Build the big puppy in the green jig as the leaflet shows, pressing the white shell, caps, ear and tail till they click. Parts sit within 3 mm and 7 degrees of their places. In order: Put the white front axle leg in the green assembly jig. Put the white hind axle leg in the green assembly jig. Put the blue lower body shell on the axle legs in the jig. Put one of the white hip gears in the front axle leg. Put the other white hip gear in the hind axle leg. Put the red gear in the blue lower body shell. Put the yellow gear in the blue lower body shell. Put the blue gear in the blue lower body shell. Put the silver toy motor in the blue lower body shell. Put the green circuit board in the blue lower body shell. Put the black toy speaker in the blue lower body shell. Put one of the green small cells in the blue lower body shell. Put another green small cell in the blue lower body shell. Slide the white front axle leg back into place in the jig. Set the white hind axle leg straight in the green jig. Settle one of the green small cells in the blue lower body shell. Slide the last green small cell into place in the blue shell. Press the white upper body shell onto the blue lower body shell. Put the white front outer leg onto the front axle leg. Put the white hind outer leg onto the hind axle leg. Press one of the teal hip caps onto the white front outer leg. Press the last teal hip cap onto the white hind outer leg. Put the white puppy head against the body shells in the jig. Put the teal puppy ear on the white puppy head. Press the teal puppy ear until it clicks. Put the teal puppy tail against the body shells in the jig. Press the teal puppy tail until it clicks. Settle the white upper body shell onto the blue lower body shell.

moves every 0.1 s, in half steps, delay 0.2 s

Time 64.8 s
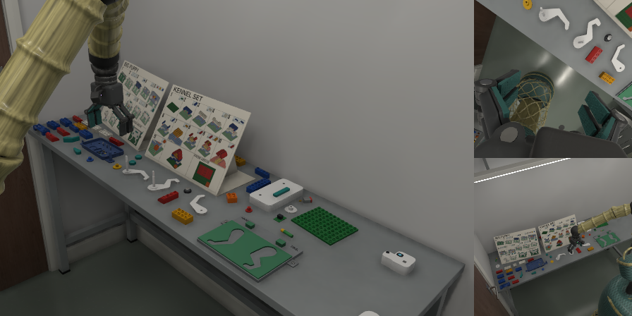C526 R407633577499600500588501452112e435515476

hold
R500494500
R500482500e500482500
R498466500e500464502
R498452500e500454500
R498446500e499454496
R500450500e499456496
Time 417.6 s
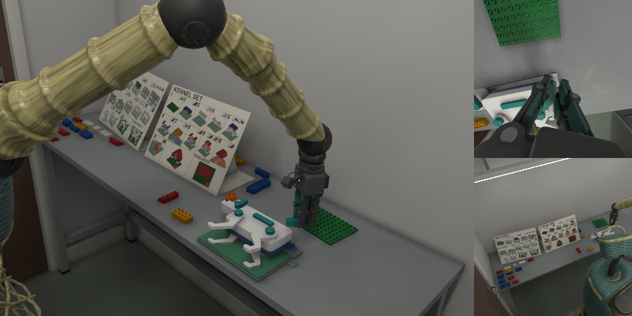C526 R552667509499600500524500403018e480529454

R502534500
R497516503
hold
hold
hold
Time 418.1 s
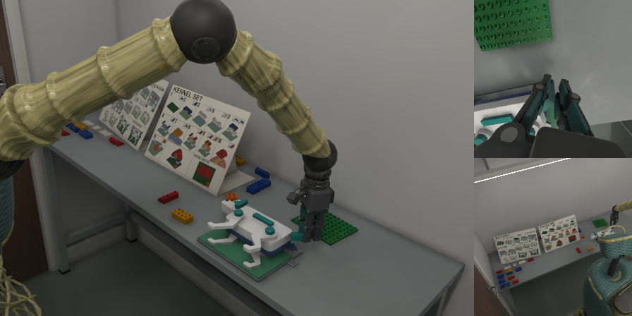C526 R555676507500600500524500403018e484535455

hold
R500500502
R500500500
hold
hold
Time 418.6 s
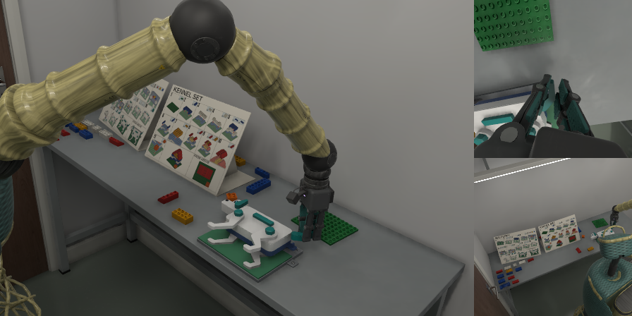C526 R555676508500600500524500403018e484535455

hold
hold
hold
R498500500
R498504498
R496508499
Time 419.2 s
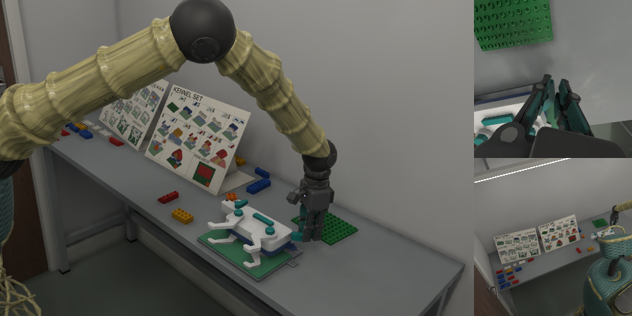C526 R555676508500600500524500403018e484535455

R496510499
R498510500
R498508500
R498508500
R498510500
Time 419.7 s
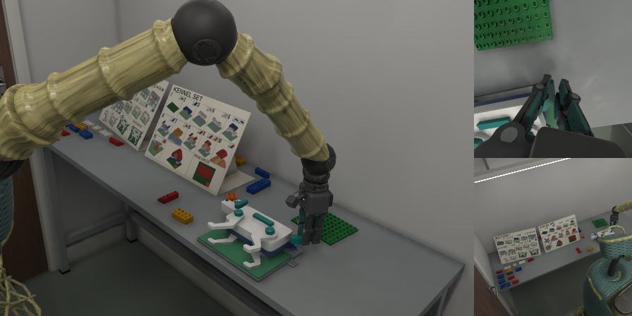C526 R555678507500600500524500403018e485536455

R498510500
R498510500e506512490
R498510500e506512490
R498508500e504508499
Re500502502
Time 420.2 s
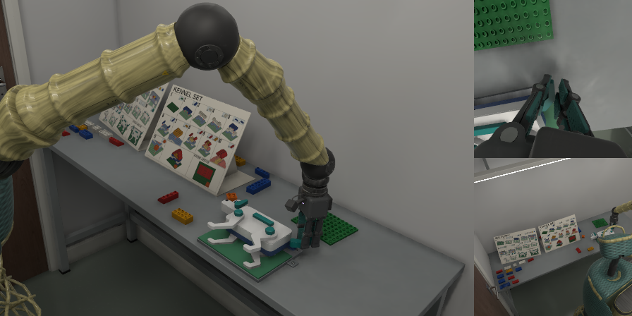C526 R555681507500600500524500403018e486538455

R498498500
hold
hold
hold
hold
hold
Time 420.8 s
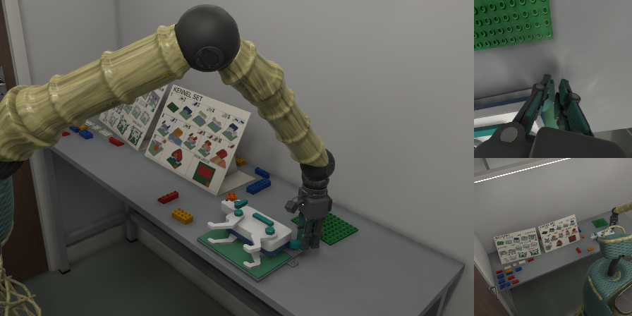C526 R555682507500600500524500403018e487539455

R500500500500500500512
hold
hold
R498498500
hold
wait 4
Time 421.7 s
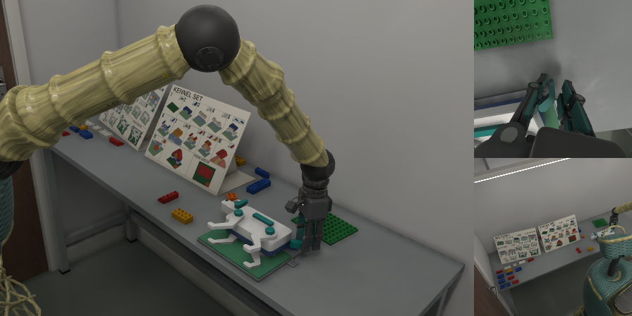C526 R555682507500600500524500403030e487539455

hold
R497496503
hold
R498498500
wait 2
R498472500
R498444500500498500503
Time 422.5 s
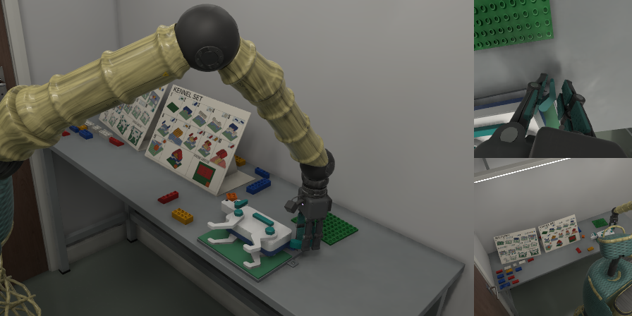C526 R555682507500600500524500403030e486539455

R490438502500492500500
R480450502502484502529e483478469
R475466506505476503500e488492454
R468478503507468503540e492502446
R462484502509462504527e493508442
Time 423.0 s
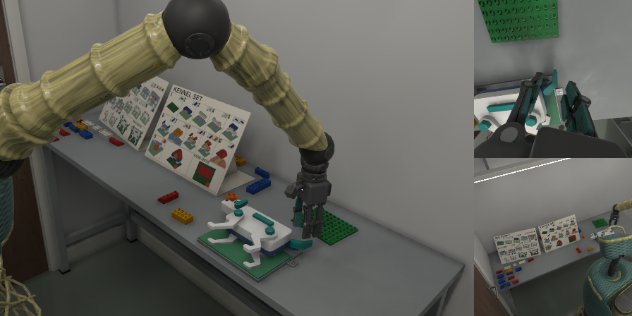C526 R552670508500600502532502405056e482532451

R458484505510458506534e493512440
R454486506508456506500e496518446
R452488507508456506514e497520449
R452492507506454507500e500526453
R450498507506450509500
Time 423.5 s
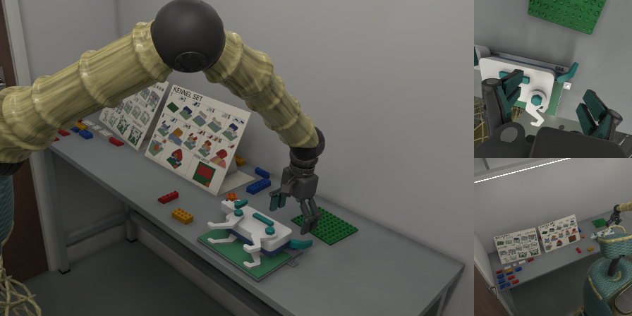C526 R540665509493599509568511427112e479535433

R456510506506456509500
R464526504504466507500
R478544503501480504500
R490554502500492502500e519536504
R496550501
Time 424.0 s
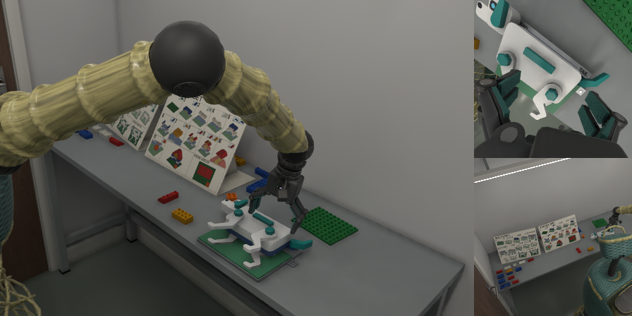C526 R530669510484598508588518456112e481542426

R498538498
R498522500
R498516502
R498514502
R496516501
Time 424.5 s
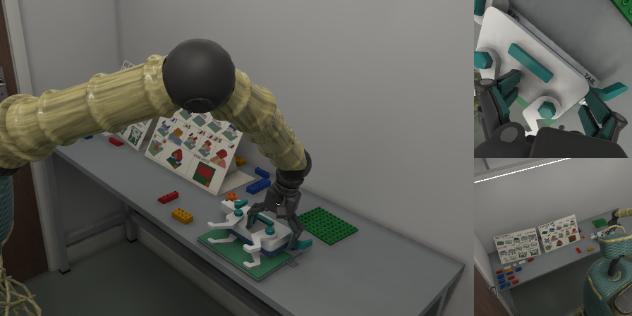C526 R530680510483598508588519457112e485548428

R494520501501498504500
R492526502504498507500
R492532502504500509500
R491536504502500510500
hold
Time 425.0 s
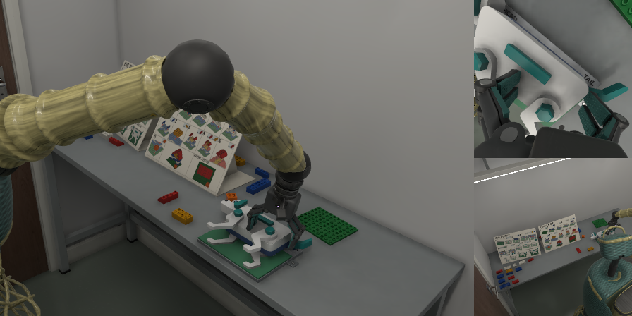C526 R530681510484598509588519457112e485550428

hold
R492520502499498504500e505518495
R494506501498498500500
R496492501498500500500
R496482501498500500500
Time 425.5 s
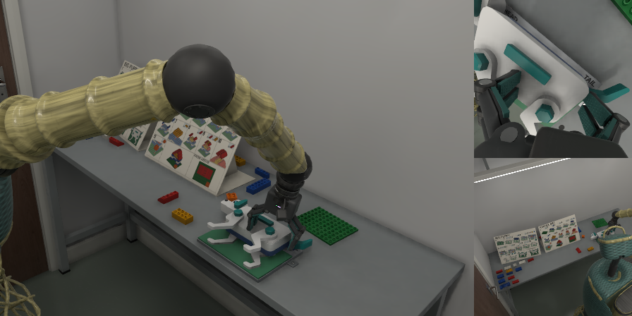C526 R530681510483598509588519457112e486551427

R496482501
hold
R498496498
R500498500
hold
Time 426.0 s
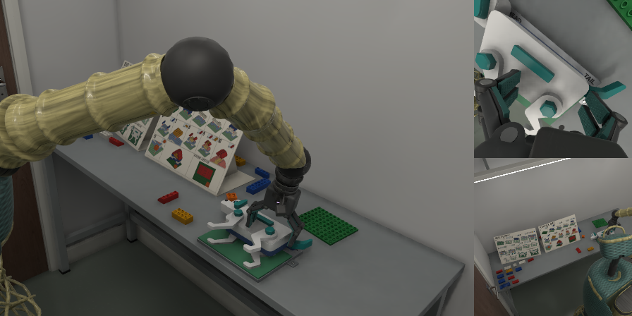C526 R529679510483598508588519457112e484548428

hold
R498470500
R494438499500500498500e480470484
R476414493499500494500
R456410487496500491500
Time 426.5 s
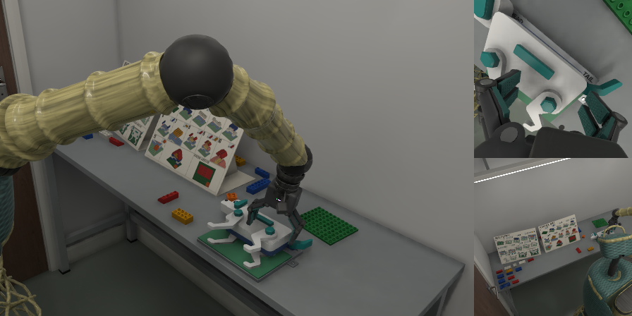C526 R530675510483598508588519457112e484546427

R450422487493500489500
R450438489494500491500e450424507
R455448490494500493500e448412534
R457448489494500493500e438396563
R456448487494500491500e427394576
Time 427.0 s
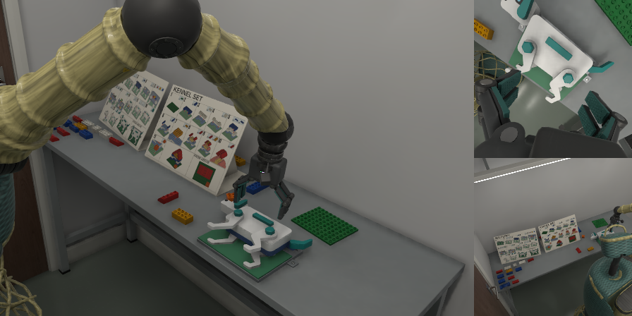C526 R520655506491599505589510456112e470525425

R458450485494500491500e424406574
R466456485496500493500e434426564
R479470488497500497500e451450548
R494490491e475476526
hold
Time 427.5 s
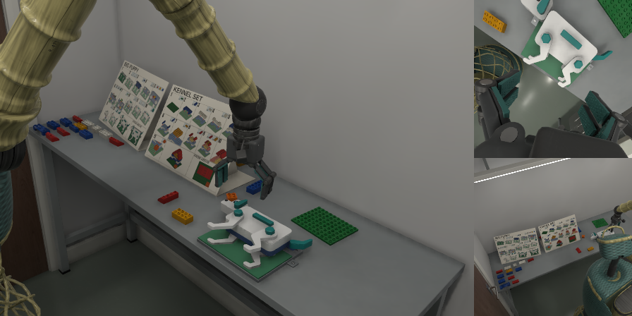C526 R508640503500600500590500456112e447495446

R498498500
hold
hold
hold
hold
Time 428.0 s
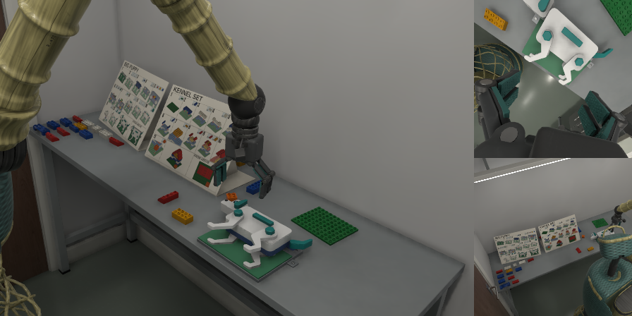C526 R508640503499600500590501456112e447495447

hold
R498500502500504498491
R506506509500522498500e495486559
R512514518500544500480e499488586
R518520527500558500500
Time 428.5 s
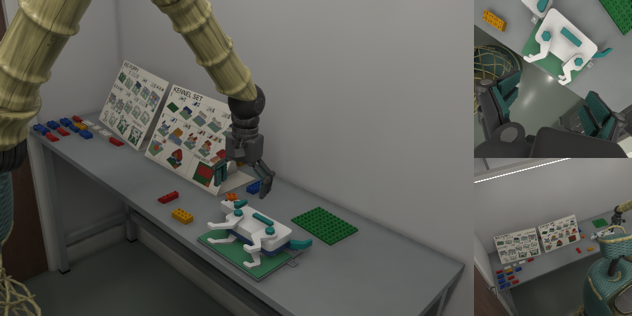C526 R508641503500600500588500453108e447494448

R520522526500564500488
R520520524500566500500
R520520524500564500488
R518520527500564498500
R520520526500564498487
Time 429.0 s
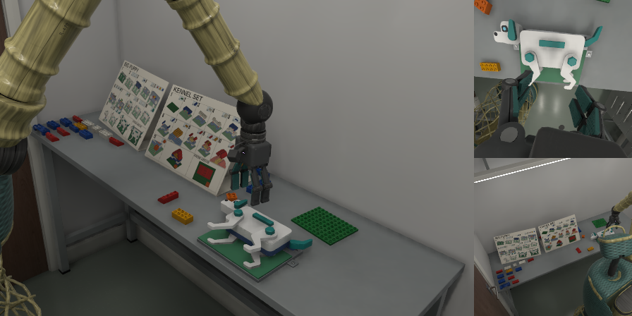C526 R514646509499600500549500413077e448493471

R518522525500564500500
R520524524500566500484
R520524524500564498500
R520524526500564498482
R518526527500564498500
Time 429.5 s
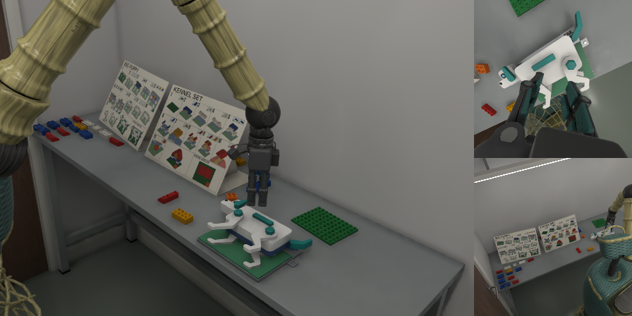C526 R520654517500600500483500402043e450499496

R520530524500562498500
R517536521502556500500e515534548
R514538517502548500500e519534537
R508536510500530500500e516528527
R501530506500512498500
